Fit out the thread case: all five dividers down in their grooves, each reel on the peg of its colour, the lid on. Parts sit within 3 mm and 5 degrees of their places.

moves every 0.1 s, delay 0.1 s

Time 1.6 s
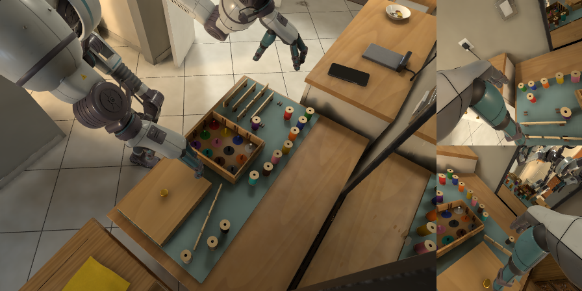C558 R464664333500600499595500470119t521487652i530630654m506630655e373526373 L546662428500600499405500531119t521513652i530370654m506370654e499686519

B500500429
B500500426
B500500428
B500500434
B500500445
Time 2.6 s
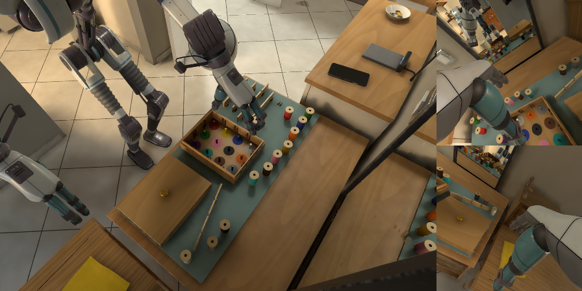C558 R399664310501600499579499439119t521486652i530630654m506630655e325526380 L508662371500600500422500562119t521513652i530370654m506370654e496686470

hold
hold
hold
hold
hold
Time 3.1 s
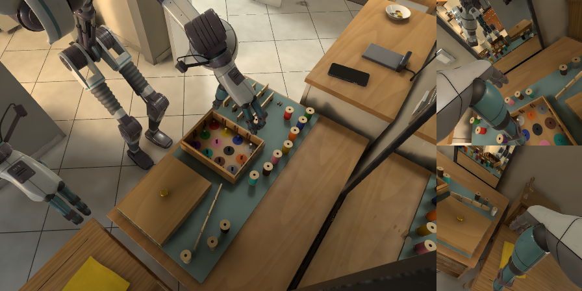C558 R399664310500600499579499439119t521486652i530630654m506630655e326526380 L509662371500600500421500562119t521513652i530370654m506370654e496686471

hold
R500501500 L500501500
Re497500496 Le499499503
Re495499493 L500501500e498497505
R500501500e493498490 L500501500e497494507
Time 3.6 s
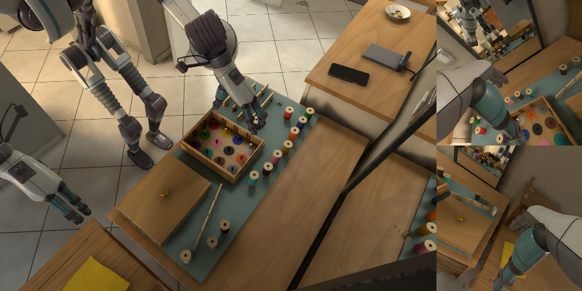C558 R399664310500600499579499439119t521486652i530630654m506630655e325526380 L509662371500600500421500562119t521513652i530370654m506370654e496686471

Re491499487 Le496494509
Re489499485 Le495491510
Re488498484 L500502500e494490511
Re488499483 Le493488513
R500502500e488499482 Le492487514
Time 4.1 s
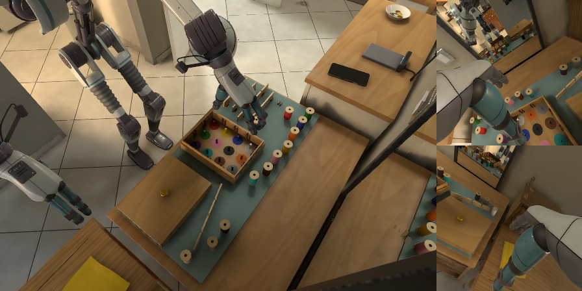C558 R399664310500600499579500439119t521486652i530630654m506630655e321525374 L509663371500600500421500562119t521513652i530370654m506370654e494682475

R500501500e488499482 Le492485514
Re488500483 Le491484515
Re488501484 Le491483515
Re488501485 Le491482515
R500500500e489501487 L500501501e491482514
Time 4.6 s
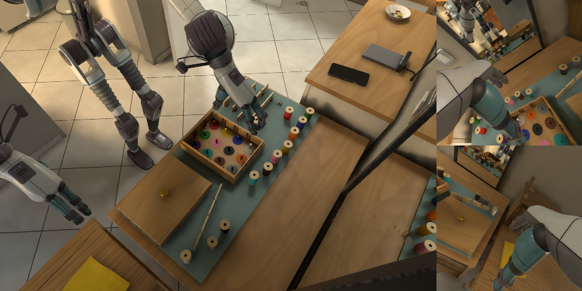C558 R399664310500600499579500439119t521486652i530630654m506630655e316524365 L509663371500600500421500562119t521513652i530370654m506370654e490674482

Re491501490 Le491482513
R500499500e493501492 L500500500e492484511
Re494501494 L500499500e494487508
R500499500e495500497 Le496491506
R500498501e496500499 L501498501
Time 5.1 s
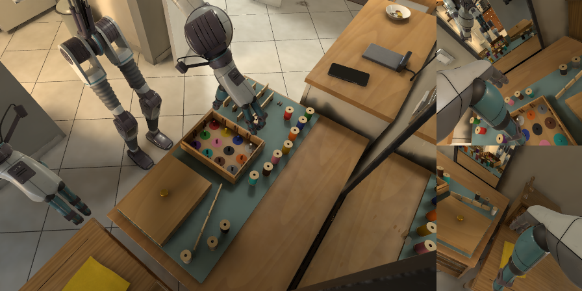C558 R399664310500600499579500439119t521486652i530630654m506630655e312524360 L509663371500600500421500562119t521513652i530370654m506370654e486665488

R500498500e497500500
L500498500
hold
hold
hold
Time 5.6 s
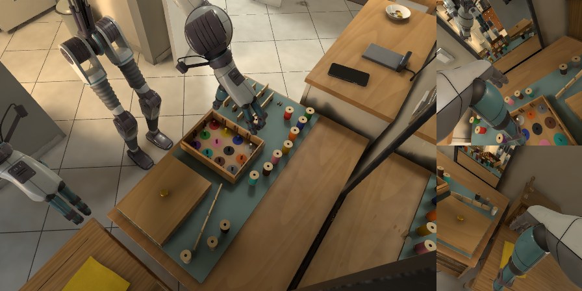C558 R399664310500600499579500439119t521486652i530630654m506630655e311525359 L509663371500600500421500562119t521513652i530370654m506370654e485664489

L503498507t500499500i500501500m500501500e509495509
L507498515t500496501i500504501m500505500e520490521
L515498530t500492501i500507501m500508500e533486538
L521499543t500490501i500510501m500510500e530492548
L524500552499500500500t500489500i500511500m500511500e521501552
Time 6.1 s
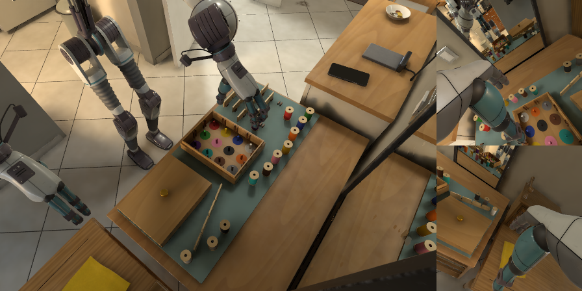C558 R399664310500600499579500439119t521486652i530630654m506630655e311524360 L512662379501600500421501562111t522507653i530377655m506376654e492661496

L524499553t500490500i500510500m500511500e513506552
L523504553499500500500t500490500i500510500m500511500e509507552
L523509551499500499500t500490500i500510500m500511500e507507553
L521519547t500489500i500511500m500511500
L520529543499500499500t500489500i500510500m500511500
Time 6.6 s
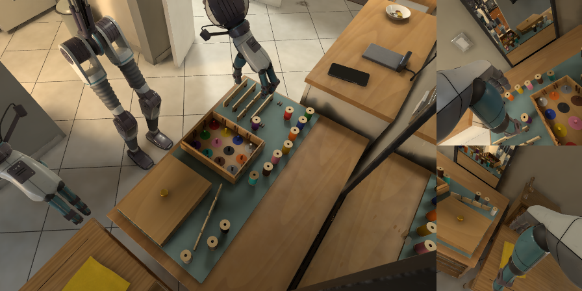C558 R399664310500600499579499439119t521486652i530630654m506630655e311525360 L524665405502600497422504562077t522491653i530394655m506394654e500663524

L519534541t500490500i500510500m500511500e488517549
L518535541499499499500t500490500i500511500m500511500e485516547
L517536540t500491500i500511500m500511500
L518536540500500499500t500491500i500511500m500511500
L519536540499500499500t500491500i500511500m500511500
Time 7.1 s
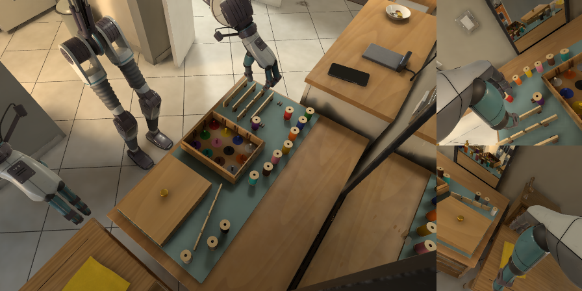C558 R399664310500600499579499439119t521486652i530630654m506630655e311525360 L533682426504600496421505561044t522476653i530411655m506411655e494670549

L519536541499500499500t500490500i500511500m500511500
L518537541t500490500i500507500m500505500
L517534538t500489500i500506500m500505500
L513530530t500498499i500504499m500502499
L510522520t500492497i500510497m500506498
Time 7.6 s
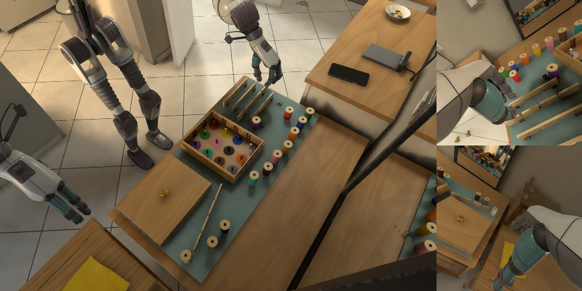C558 R399664310500600499579499439119t521486652i530630654m506630655e311524360 L543700446505600495421507562017t522461653i530424655m506423655e488670572

L505512510t500499500i500501500m500502500
Lt500497500i500501500m500500501
Lt501491498i500505499m500501500
Lt500501500i500498500m500499500
L500501500t500501500i500499500m500501499
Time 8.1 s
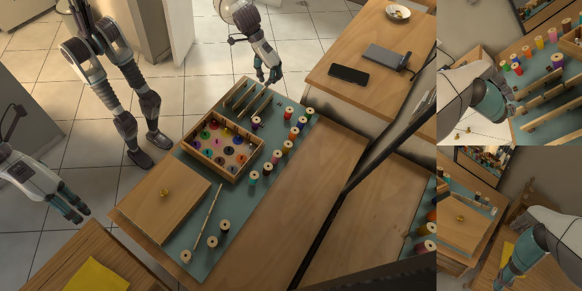C558 R399664310500600499579500439119t521486652i530630654m506630655e311524360 L544705450505600495421507561005t522454651i530431653m506426654e486670578

L499508500t499505502i500495501m500499500e500500501
L499516500
L499522500
L499523499m500500501
L499520500
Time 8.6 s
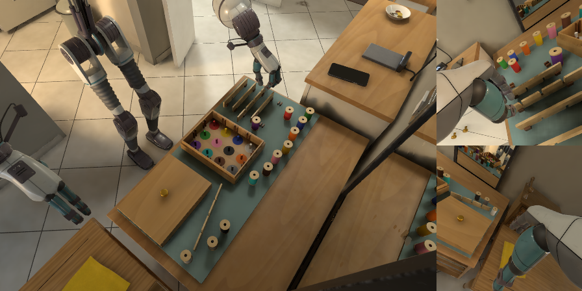C558 R399664310500600499579499439119t521486652i530630654m506630655e311524360 L544711450505600495421507561012t521459653i530426654m506426654e485671578

L500514500500500499500
L501506500
L500502500
hold
hold
Lt500498500m500502500
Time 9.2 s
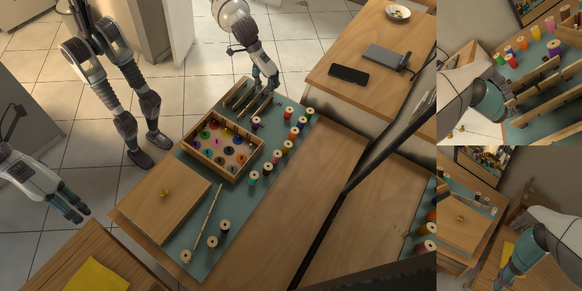C558 R399664310500600499579499439119t521486652i530630654m506630655e311524360 L544716450505600495421507561012t521459653i530426654m506426655e483673578

Lt500495500i500504500m500505500
Lt500495500m500505500
Lt500495500i500504500m500506500
Lt500495500i500504500m500506500
Lt500501500i500504500m500501499
Li500503500
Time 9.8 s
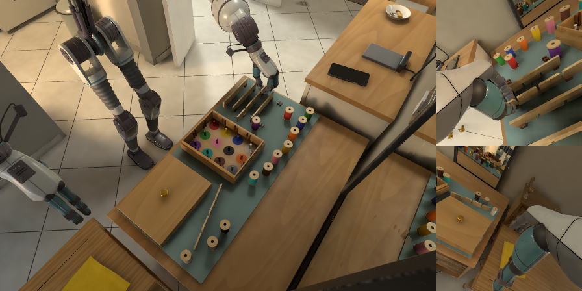C558 R399664310500600499579499439119t521486652i530630654m506630655e311524360 L544716450505600495421507561002t521454654i530431655m506432656e483673578

Lt501489496i500504498m500505497
Lt502479493i500509496m500508497
Lt503472490i499513494m501510496
Lt503475490i499514494m501510496
hold
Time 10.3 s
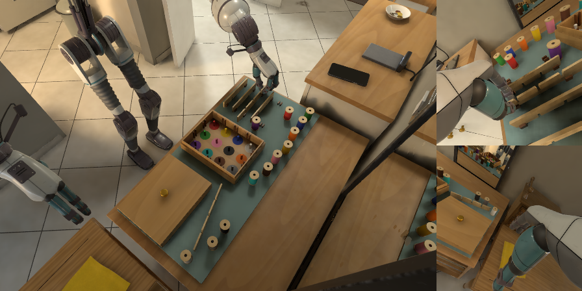C558 R399664310500600499579500439119t521486652i530630654m506630655e311524360 L544717450505600495421507562000t522452653i530432654m506432655e483673578

L500498500
L500491500t502476491
L500480500
L500466500
L500457500
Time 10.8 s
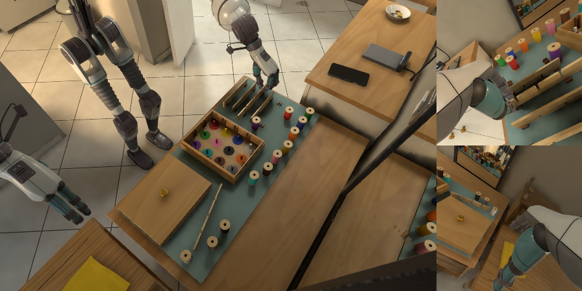C558 R399664310500600499579500439119t521486652i530630654m506630655e311524360 L544713450506600495422507562000t522452653i529432654m506433655e484672578

L499453499500501501500
L498456497501503501500e517483497
L496469489501509500500
L493484479500516500500
L488498468500520501500
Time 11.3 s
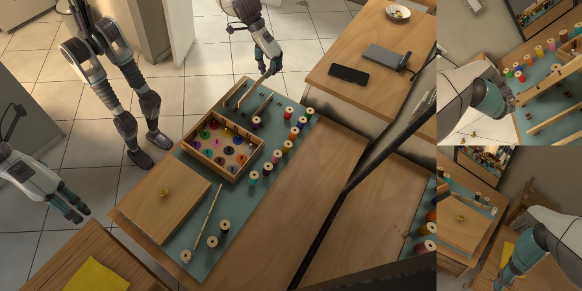C558 R399664310500600499579499439119t521486652i530630654m506630655e311524360 L543692448506600495425508566000t522452653i529432654m506433655e491665577

L485499460500521501500
L483499456499521500500
L483500456499521500500
L483500457499521500500
L483500456499521500500
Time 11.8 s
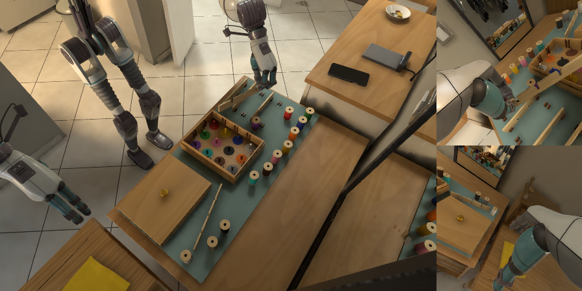C558 R399664310500600499579500439119t521486652i530630654m506630655e311524360 L536691429504600494453507588000t522452653i529432654m506433655e496664564

L484500456499521500500
L483501456500521501500t502477491m500511495
L483500456500521501500
L483500456499521500500
L484500456499521500500
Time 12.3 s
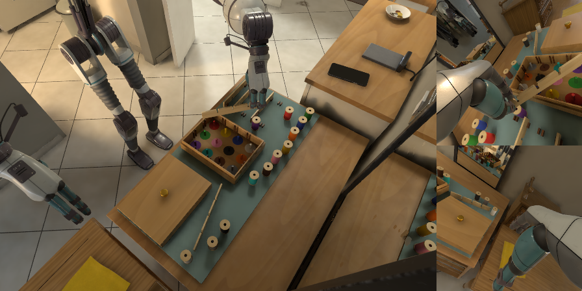C558 R399664310500600499579500439119t521486652i530630654m506630655e311524360 L528691409502600493485507599000t522452653i529432654m505433655e501663544

L483500456499521500500
L483499456499521500500
L483500457500521500500
L484499456500521500500
L483499456500521500500
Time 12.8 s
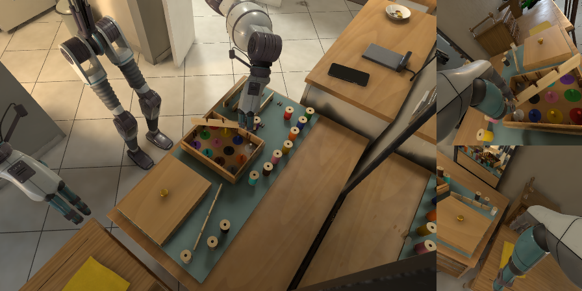C558 R399664310500600499579500439119t521486652i530630654m506630655e311524360 L519691384499600493526507596000t522452653i529432654m505434655e502659520

L484500459500520500500
L486501464500520500500
L490509474499517500500
L494518485499512500500
L498525496500506500500
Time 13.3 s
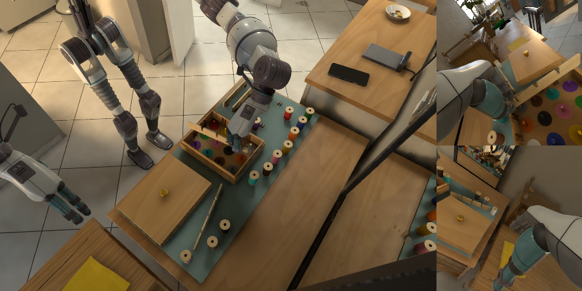C558 R399664310500600499579500439119t521486652i530630654m506630655e311524360 L512692366497600493556507583000t522452653i529432654m505434655e498651494

L501521499
L501512500
L500505500
hold
hold
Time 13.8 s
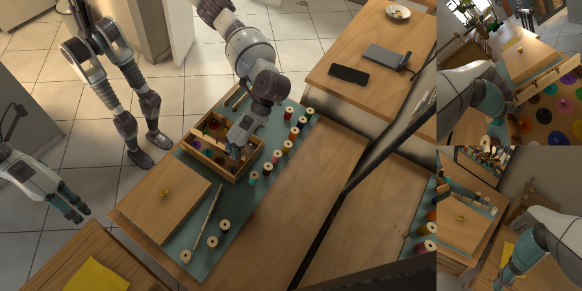C558 R399664310500600499579499439119t521486652i530630654m506630655e311524360 L511701364496600493562508578000t522452653i529432654m505434655e495653490

L499500500501503499500
L499500500501507498500
L499500500500507498500
L500503500500505498500t501477491m502510495
L500504500
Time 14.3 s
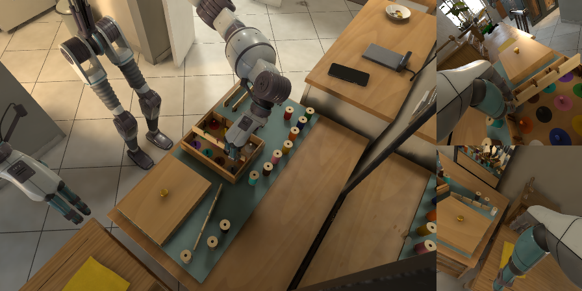C558 R399664310500600499579499439119t521486652i530630654m506630655e311524360 L510701364498600494567506574000t522452653i529432654m505434655e495651488

L500505500501501500500
L500507500
L500510500
L500512500
L500514500500500501500
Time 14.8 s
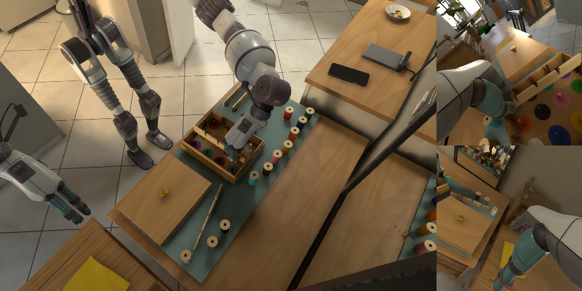C558 R399664310500600499579499439119t521486652i530630654m506630655e311524360 L511704364498600495569505572000t522452653i529432654m506434655e494651487

L500516500501500501500
L501519500501500501500e497500494
L500517499501500501500e498500496
L501513500
L500508500
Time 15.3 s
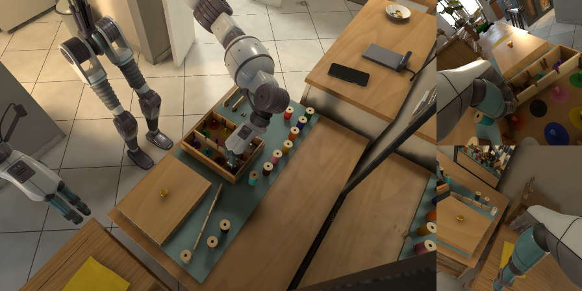C558 R399664310500600499579499439119t521486652i530630654m506630655e311524360 L511713364497600496569505572000t522452653i529432654m506434655e492652485

hold
hold
hold
L500502500t500483494i500511496m500508496
Lt500494499i500504499m500503499
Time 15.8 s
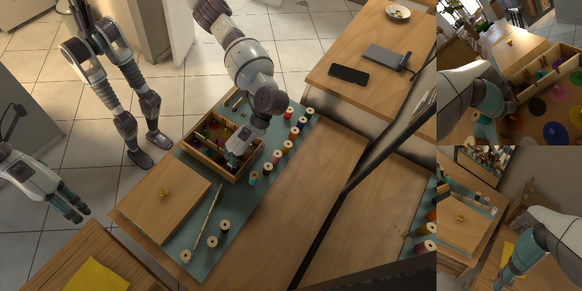C558 R399664310500600499579499439119t521486652i530630654m506630655e311524360 L511714364497600495569506572000t522452653i529432654m506434655e492653485

Lt500501500i500499500m500499500
L500501500
L500500500i500499500m500499500
L500498500t500500499m500498500
L500491500t500502500i500497500m500496500
L500482500t500505500i500495500m501492500
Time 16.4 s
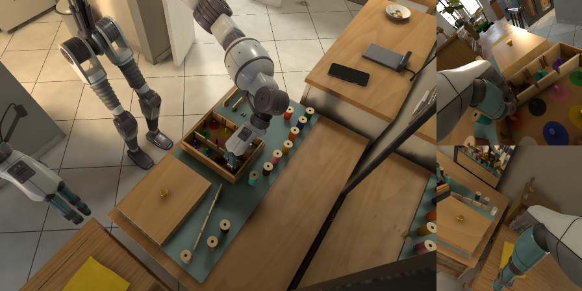C558 R399664310500600499579500439119t521486652i530630654m506630655e311524360 L511714364496600496569506572003t522454653i529430655m506432655e492653485

L500471500500499500500m500494500
L500467500500497500500t500502500i500498500
L500476499500492500500
L499490498501486500500
L497500497501482501500m500501500
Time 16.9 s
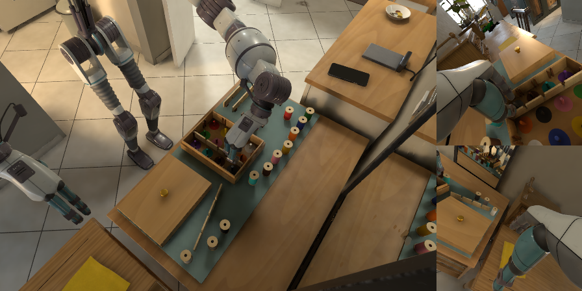C558 R399664310500600499579499439119t521486652i530630654m506630655e311524360 L511701363497600496563505577013t522458653i529425655m506425655e495651488

L497500495500480500500
L496499492500480500500
L494501490500480500500
L493500487500480500500
L492501486500480500500
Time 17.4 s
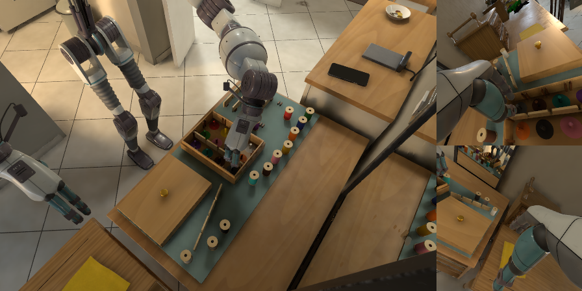C558 R399664310500600499579499439119t521486652i530630654m506630655e311524360 L509701360498600496533504594012t522458653i529425655m506426655e495656494

L492501485500480500500e496505499
L492501485500480499500
L492500484500480499500
L491500484500480500500
L491500484500480500500
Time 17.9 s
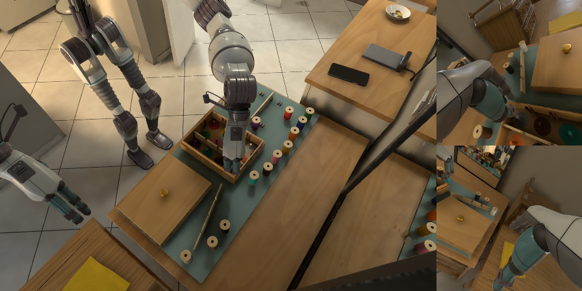C558 R399664310500600499579499439119t521486652i530630654m506630655e311524360 L505701352499600497498503600012t522458653i529425655m506426655e492659492

L491501484501480499500
L490501483501480499500
L491501484501480499500
L491501484500480499500
L491501484501480499500
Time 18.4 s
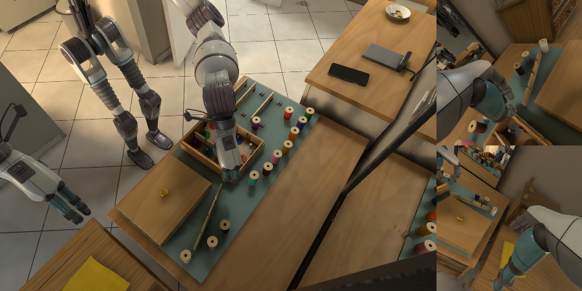C558 R399664310500600499579500439119t521486652i530630654m506630655e311524360 L501701344499600497463502593012t522458653i529425655m506426655e485661485

L491501484501480499500
L491500484501480499500e482496476
L491500485501480499500e490488477
L493500486501480499500e498480477
L494500488501480499500e502476477
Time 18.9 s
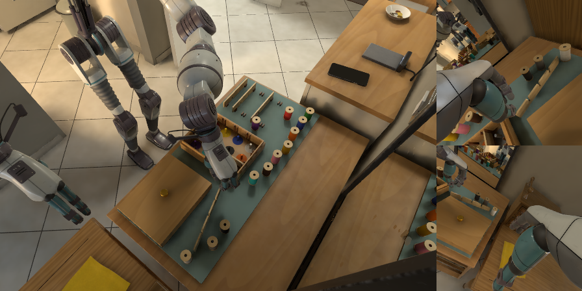C558 R399664310500600499579499439119t521486652i530630654m506630655e311524360 L496701336499600498433501574012t522458653i529425655m506426655e477660473

L495501490501480499500e502474477
L497500493501480499500e501473478
L498502496501480500500e499475479
L498508497501483500500e496480482
L500513499501487500500e495486486
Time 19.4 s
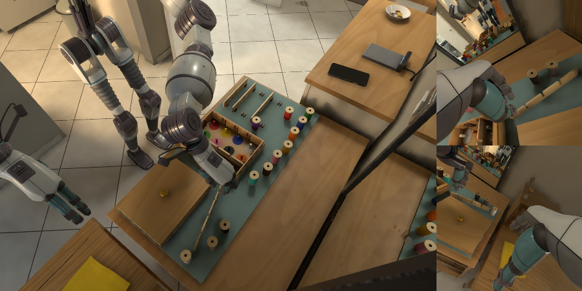C558 R399664310500600499579500439119t521486652i530630654m506630655e311524360 L494702332500600499411500546012t522458653i529425655m506426655e477648463

L501510499500493500500e497492492
L500503500
hold
hold
L500508500e501497498
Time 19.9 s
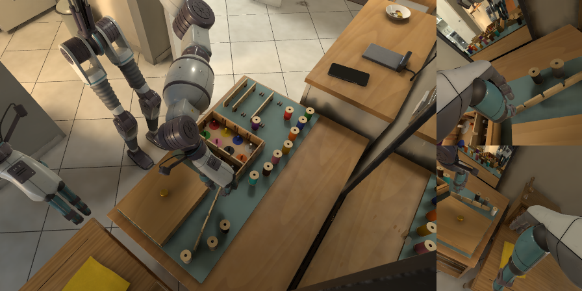C558 R399664310500600499579500439119t521486652i530630654m506630655e311524360 L494705332500600500408500538012t522458653i529425655m506426655e476644459

L499516500500500501500e502494498
L499521500e502494497
L500521500e501494497
L500519500e501496497
L500512500e501496498
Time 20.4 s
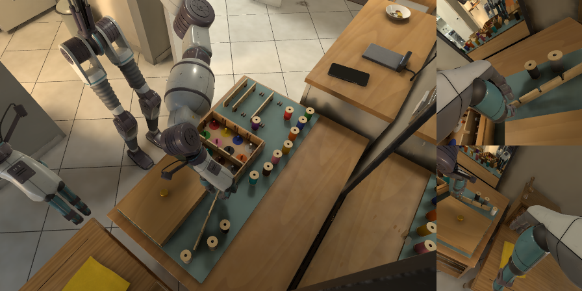C558 R399664310500600499579500439119t521486652i530630654m506630655e311524359 L494714332499600500408499538012t522458653i529425655m506426655e477642458

L500506500
hold
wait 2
Lt500498500i500502500m500502500
Lt500495500i500505500m500505500
Li500505500m500506500
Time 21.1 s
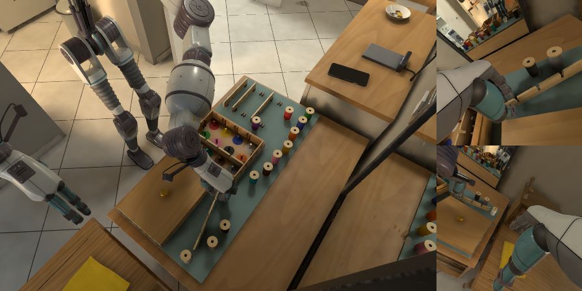C558 R399664310500600499579499439119t521486652i530630654m506630655e311524360 L494716332499600500408499538012t522458653i529426655m506426655e477641457

Lt499495500i500506500m500506500
Lt499495500i500506500m500503500
Lt500496499i500503499m500502499
Lt501487495i500507496m500505497
Lt503478491i500513494m501508496
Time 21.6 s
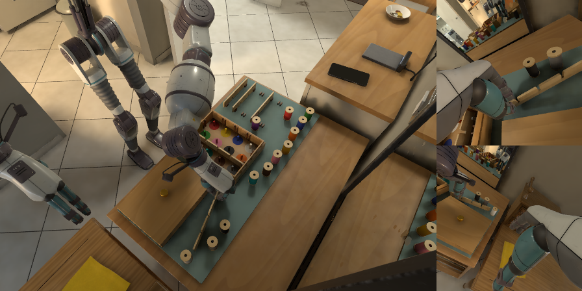C558 R399664310500600499579499439119t521486652i530630654m506630655e311524360 L494716332499600500408499539002t521454654i529432655m506432655e477641457

Lt503476490i500515494m501509496
Lm501509496
hold
Li498516493
hold
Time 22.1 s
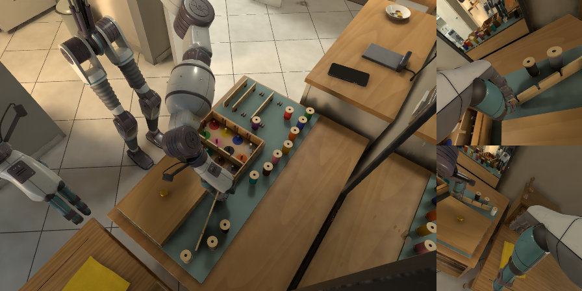C558 R399664310500600499579499439119t521486652i530630654m506630655e311524360 L494716332499600500408499539000t522452653i531432655m506432655e477641457

hold
L500499500
L500491500
L500481500e510485500
L500467500e516474499
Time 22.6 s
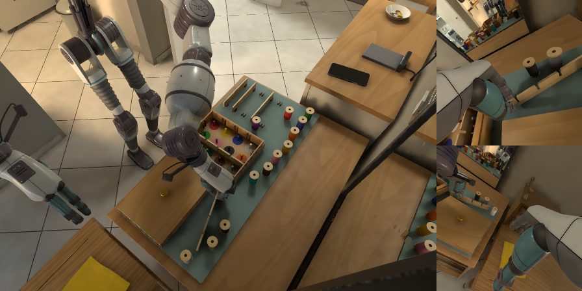C558 R399664310500600499579500439119t521486652i530630654m506630655e311524360 L494715332499600500408499539000t522452653i529432654m506433655e477640457

L501457500e518472500
L500452500500501501500e516477502
L500456500500503501500e515481503
L501468501500509500500
L502485504500515500500
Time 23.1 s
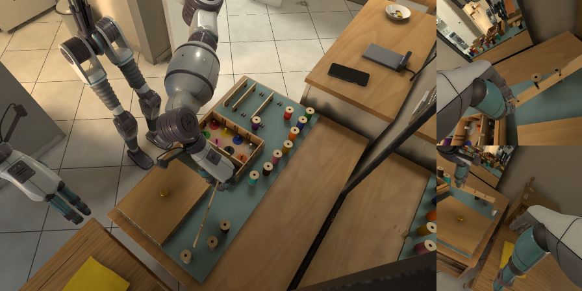C558 R399664310500600499579499439119t521486652i530630654m506630655e311524360 L494695332499600499408500540000t522452653i529432654m506433655e485629459

L505496509500519500500
L508498512499521500500
L510499516499521500500
L512500519499521500500e527498534
L513500521499521501500e526496535
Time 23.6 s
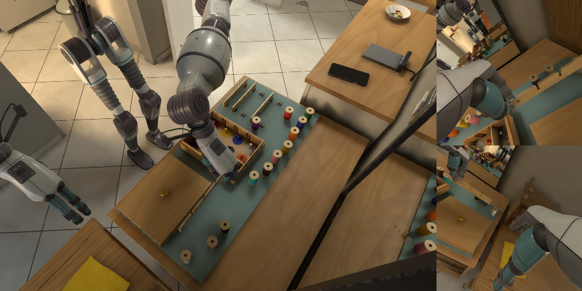C558 R399664310500600499579499439119t521486652i530630654m506630655e311524360 L496691336501600499426501567000t522452653i529432654m506433655e496628470

L514500522499521501500e524496535
L514500522499521501500e520502535
L513500522499521501500e517505533
L513501522499521501500
L514500521499521500500
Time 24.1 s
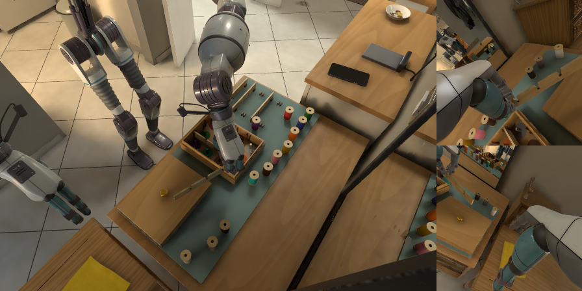C558 R399664310500600499579499439119t521486652i530630654m506630655e311525359 L503691347500600497455502589000t522452653i529432654m506433655e507627487

L514500521499521500500
L513500521499521501500
L513500522499521501500
L514500522499521501500
L514500522499521501500
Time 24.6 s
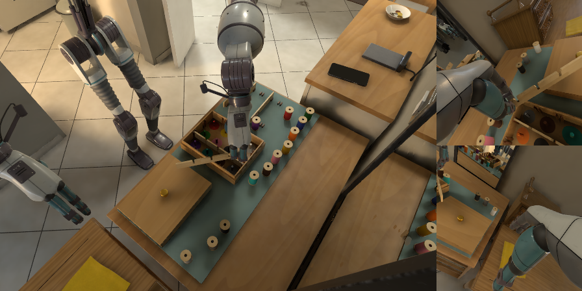C558 R399664310500600499579499439119t521486652i530630654m506630655e311524360 L509691358500600496490504599000t522452653i529432654m506433655e514626500

L514500521500521501500
L513501521500521500500e504500513
L513500521500521500500
L512500520499521500500
L511500518499521501500
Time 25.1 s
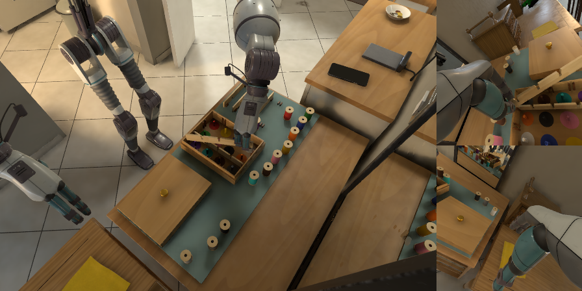C558 R399664310500600499579499439119t521486652i530630654m506630655e311524360 L516691369500600494527505596000t522452653i529432654m506433655e516626508

L509500514500521501500
L506502510500520500500
L503511505500516500500
L502520502501512500500
L501524500501507500500e493508488
